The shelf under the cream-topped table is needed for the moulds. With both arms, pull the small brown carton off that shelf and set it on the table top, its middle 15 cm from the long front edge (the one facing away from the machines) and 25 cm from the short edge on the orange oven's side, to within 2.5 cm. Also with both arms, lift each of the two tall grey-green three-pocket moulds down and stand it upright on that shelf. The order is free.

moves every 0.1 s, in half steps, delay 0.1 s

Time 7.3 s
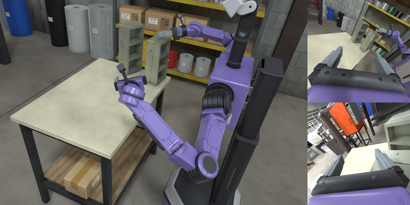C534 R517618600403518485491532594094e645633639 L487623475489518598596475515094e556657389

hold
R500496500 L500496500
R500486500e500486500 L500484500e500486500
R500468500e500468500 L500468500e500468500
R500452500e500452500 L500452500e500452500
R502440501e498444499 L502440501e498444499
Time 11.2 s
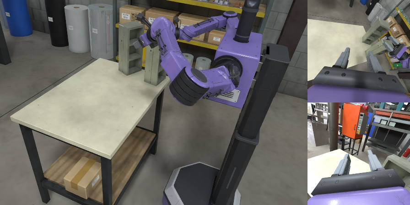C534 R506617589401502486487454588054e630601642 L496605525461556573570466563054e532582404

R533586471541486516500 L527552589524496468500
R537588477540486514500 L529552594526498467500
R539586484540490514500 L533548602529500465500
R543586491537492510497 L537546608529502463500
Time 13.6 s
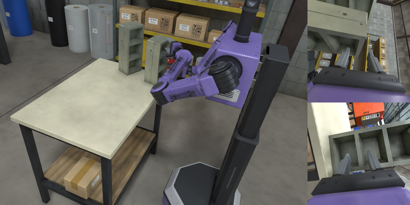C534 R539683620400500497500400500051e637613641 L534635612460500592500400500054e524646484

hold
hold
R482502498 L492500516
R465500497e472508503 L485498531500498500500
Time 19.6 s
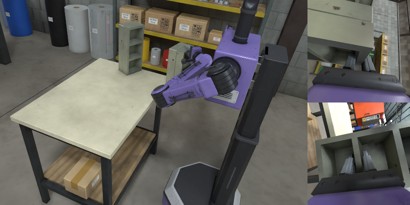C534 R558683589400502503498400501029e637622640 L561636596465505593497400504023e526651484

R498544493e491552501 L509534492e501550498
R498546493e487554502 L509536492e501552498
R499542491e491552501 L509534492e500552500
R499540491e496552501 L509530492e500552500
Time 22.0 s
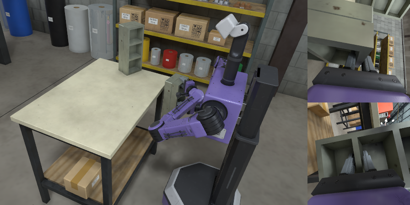C534 R558737588400502503498400501029e636675640 L561690596465505593496400504023e526705483

R496506494e504528499 L508496494e499530502
Re498516499 Le500516500
L509478492
R498486493
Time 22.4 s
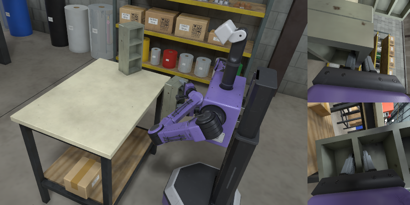C534 R558740588400502503498400501029e637679640 L561693596465505593497400504022e526709484

hold
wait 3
R497492495e504506499 L506482494e497500503
R497502495e504514499 L506492494e497510503
R497514495e503528499 L508506494e497524503
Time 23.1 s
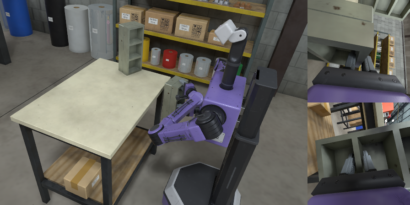C534 R558740588400502503498400501029e637680640 L561693595464505593496400504022e526709484

R497526495e500538500 L508516494e499538502
R497536495e496548501 L508526494e500546500
R497546495e489554502 L506536494e501552498
R497548495e487556502 L506540494e501554498
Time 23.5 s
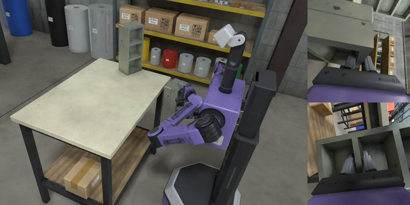C534 R558748588400502503498400501029e637688640 L562701596465505593497400504022e526717483

R497544495e493554502 L506536494e500554500
R497542495e497554501 L506532494e500552500
R497536495e502550501 L508526494e499550502
R497536495e500550500 L508526494e499550502
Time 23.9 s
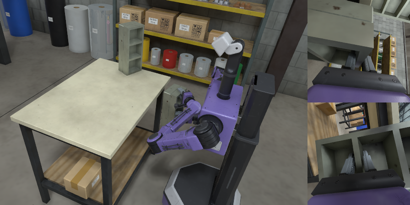C534 R558758588400502503498400501029e636697640 L561711595465505593496400504022e526727483

R497536495e500550500 L506526494e499550502
R496538494e497552501 L506530494e500550500
R496538494e497550501 L506528494e500550500
R497534497e500548500 L508526496e499548502
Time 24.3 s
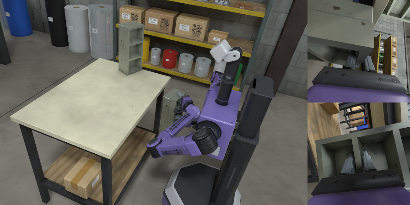C534 R558767588400502503498400501029e636707640 L561720595465505593496400504022e526736483

R497532495e502546501 L508524496e499548504
R497534495e502548501 L508524494e499548504
R496536494e500552500 L506528494e499550502
R495538496e498552499 L506530494e500552500
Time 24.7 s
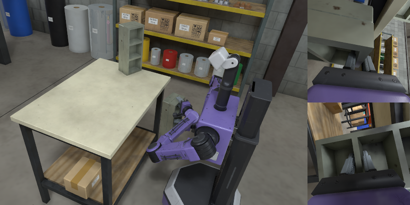C534 R558776588400502503498400501029e636715640 L561729595465505593496400504023e526744483

R497538497e498550499 L506530496e500552500
R497538497e500550500 L508528496e499550502
R497534495e502548501 L508526496e499548502
R497534495e500548500 L508524494e499548502
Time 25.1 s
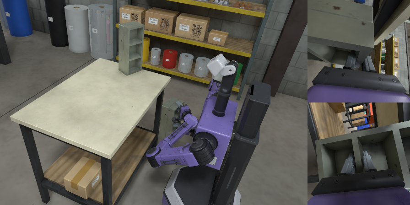C534 R558785588400502503498400501029e636724640 L561738595465505593496400504022e526754483

R497534495e500548500 L506524494e499548502
R495536496e498550499 L506526494e499550502
R495536496e500550500 L506528496e499550502
R497532497e504548501 L506524496e499548504
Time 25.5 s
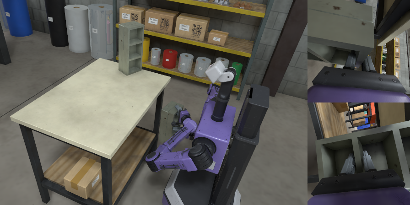C534 R558794588400502503498400501029e636733640 L561747595465505593496400504022e526762483

R497524497e515544499 L508516496e498546506
R497512497e513532500 L508504496e498534506
R495500496e508518501 L508490496
Re497504501
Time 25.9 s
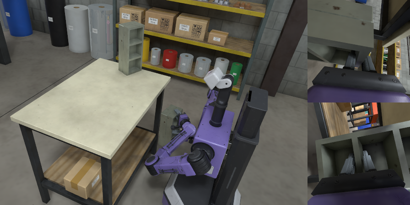C534 R558800588400502503498400501029e638739640 L562754595465505593497400504023e526769484

hold
R497486497
hold
hold
R476486496 L487476495
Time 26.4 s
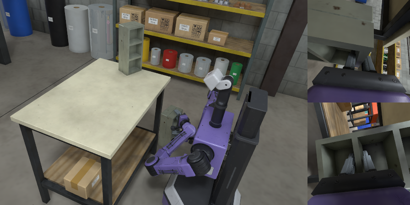C534 R558801588400502503498400501029e638740640 L562754595465505593496400504023e526769484

R454486497503500505500 L463476496
R424486500 L435478499510504508500
R408488503503502505500 L418478500
R401488506 L408478503
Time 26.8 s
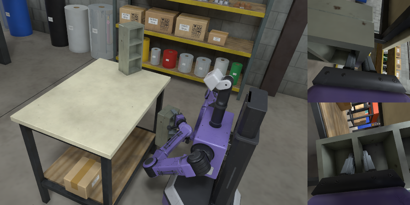C534 R550801588400503504497400501029e633741640 L554754596466505594496400504023e523768480

R397490510 L403480505
R396490513 L401480511
R397492518 L400482515
R397492522 L401482517
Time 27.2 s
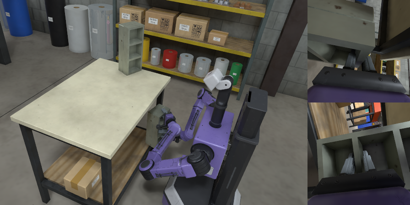C534 R530802591400503504497400502029e617742640 L534755599467504594496400503023e517764471

R399492525 L402482520508498509500e501510484
R402492528504498508500 L406482523e512522496
R408496528504496508500 L412486523508496507500e522534503
R428502524 L430494519508496507500e521528507
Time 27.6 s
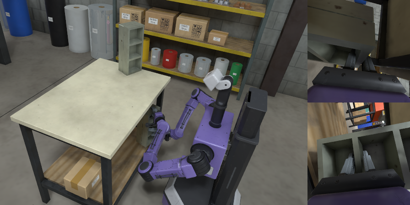C534 R514804595400503503497400501029e608742639 L519757603466504594497400503023e517764470

R452510517 L454502512e520528505
R476514509503500505500 L480506504
R490516503 L496506499
R497514501 L505504497e530540498
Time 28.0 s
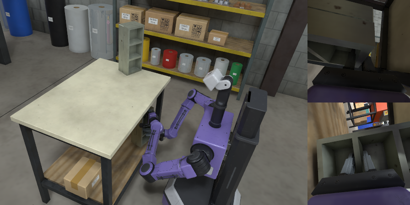C534 R506809598400503502497400501029e601743636 L509762605465504593496400503023e519768471

R500514500 L508504496e535544497
R500512500 L508504496e533540496
R498508499 L508500496e524528498
R500500500 Le518520498
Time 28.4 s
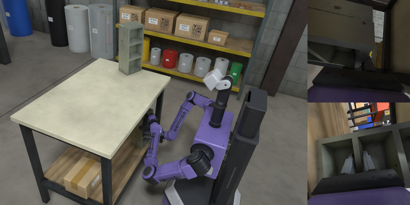C534 R506813598400501502499400501029e598747634 L510767605464504593497400503023e524774471

L506488496506500506500e511514498
Le509510499
Le506508500
Le506508500
Le506506500
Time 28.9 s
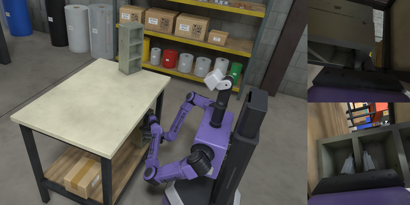C534 R506814598400500502500400501029e598748634 L510767605464503593498400502023e525774470

hold
R500502500502500501523 L503498499505500504529
hold
L501498498
hold
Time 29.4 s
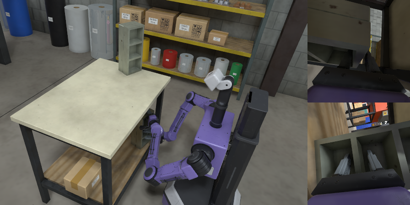C534 R505813598400500502500400500052e597748634 L511765605465501594499400501052e526775470

R506504500 L499506496
R526500498 L508502475e495504477
R551500498 L518502453e494506456
R575500498 L526500431e495508435
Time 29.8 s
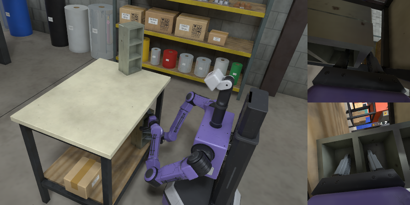C534 R508814598400500502500400500052e599748635 L511766603464500593500400500052e525776467

R581498498 L526500422e499510428
R570500492500502500500 L513504418496494501500e500506426
R551500486501504498500 L494512418493488502500e498500430
R527502477501508496500 L469516418487480502500
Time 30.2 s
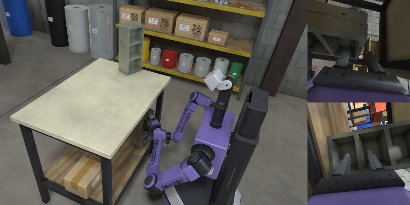C534 R521814597400500503500400500052e607748637 L515767590463501593500400501052e525777454

R510500472503512497503 L447522419483474501495
R497498465504514495500 L431526417479468499500
R490498461504516495500 L421530416478466497491
R483498458503518492500 L410530410476464496500
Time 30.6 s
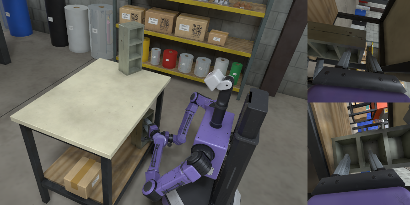C534 R523814592401503510497400498055e604751635 L506770575449510586500401511039e523774445

R476496452503518491505 L403532406475464494493
R473494449502518488500e461530472 L396534401472464490500
R469492447502518488503e458530469 L394534401468464487493
R467492449503520486500e455530464 L394534403467466485500
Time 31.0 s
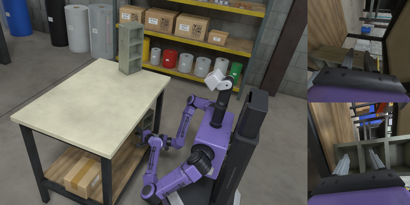C534 R518814584403508521491400497063e597756631 L489776559434524571492404526026e521768436

R462490449503518486503 L394532403468470483494
R459490452501518484500 L393532405468472483500
R458490456501516484500 L391532404468472483500
R457490460499516483500 L392532408468470483500e484468490
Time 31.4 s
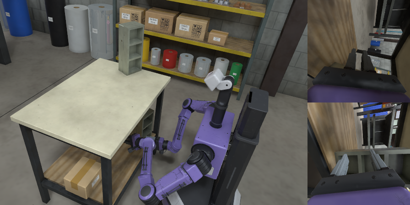C534 R512812575407516532482402498066e588760624 L471782542426543551477412541020e518760430

R455490466498516482500 L389530410467470485500e485472499
R451490471498514482500 L390530412467468485500e483476511
R449492476496512482500 L389528411468468487500e481476519
R447494482495510484500 L390530412470466488500
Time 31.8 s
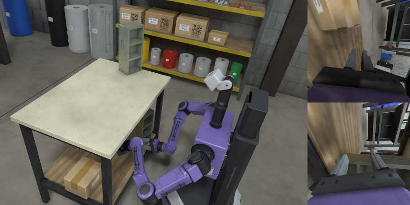C534 R504811569412526540472404500066e580761617 L451788526423558527460424551020e515755431

R447496488493510483500 L390530412470464490500
R443496493493508483500 L391528410469464492500
R442498497492506480500 L394526409469464492500
R438500502489504482500 L397524404470466490500
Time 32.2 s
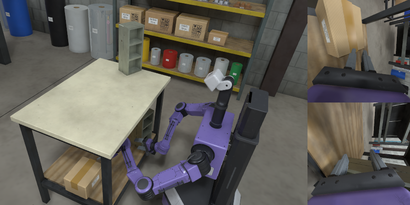C534 R494810567418536544462408506066e575760612 L432793511425566500445437554020e512752438

R437500506486502480500e490500486 L404524398468466487500
R433502511484498480500e494502492 L413522390469470485500
R431504517482494479500e499500497 L423520385467474485500
R428506524479490480500e500500500 L433516380468478483500
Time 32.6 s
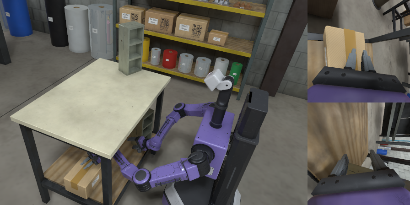C534 R483810568424550541451414513066e573760610 L416797493433569473430452552020e509749447

R427506528479488482500 L446514380467484480500
R431508529478486484500 L460514389470488481500
R435512529481486487500 L473518406474494485500
R445516526484488490500 L482520435480496489500
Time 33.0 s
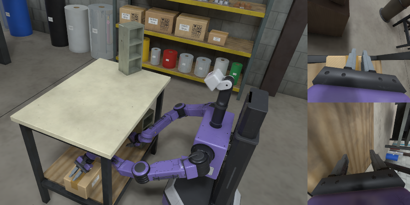C534 R470812573428562529441422520066e573759609 L406800472445569454420470552020e508746456

R455520521489492494500 L493522459485500493500
R470516513495494496500 L498516482491500495500
L501510492
hold
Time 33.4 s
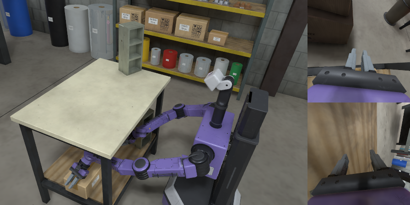C534 R463815576429567522437426522066e571759607 L405804465448568448418479553020e508747461

hold
hold
L497518501502502501500
L496536505501504503500
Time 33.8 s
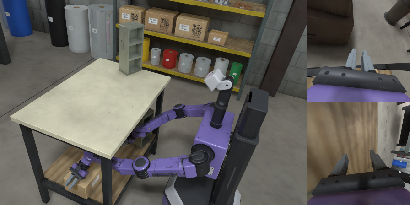C534 R462815576429567522437426521066e571759607 L405804465448568448418479554020e508747461

L496548511
L499546516499504502500
L503530522
L508516526502502501500e507508517
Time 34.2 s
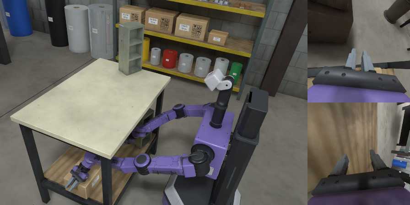C534 R462815576429567522437426521066e571759607 L404812467447568449420478555020e510749472

L509506530506502500500e499508472
L512502534513504500500e492514436
L514504539519506500500e490512429
L516504546523508499500e497512434
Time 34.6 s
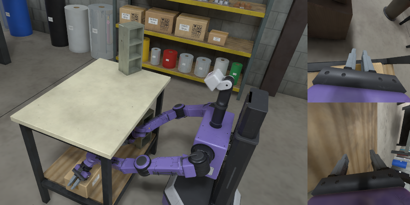C534 R462815576429567522437426521066e571759607 L406813473445570455421474556020e510751464

L517504548525508500500
L517504550525508500500
L517504548525506502500
L517504550525506502500
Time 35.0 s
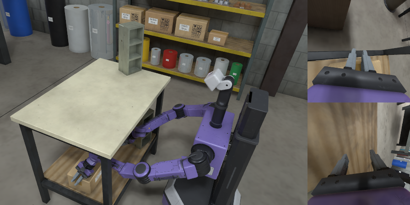C534 R462815576429567522437426521066e571759607 L409814482443576468424466555020e510753456

L518506553525506502500
L518506553525506502500
L517506554527506503500
L518506553527504503500
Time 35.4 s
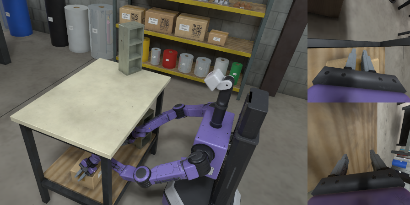C534 R462815576429567522437426521066e571759607 L412814490441579481426457551020e511755451

L518506553527504503500
L518504553525504502500
L517504550525504502500
L518504553527504503500
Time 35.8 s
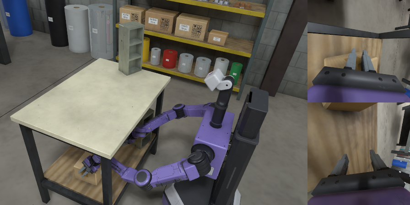C534 R463815576429567522437426521066e571759607 L415815499440580495428448545020e512757449

L518504553527502503500
L518502553526502505500
L518500553526502505500
L518502553526502505500
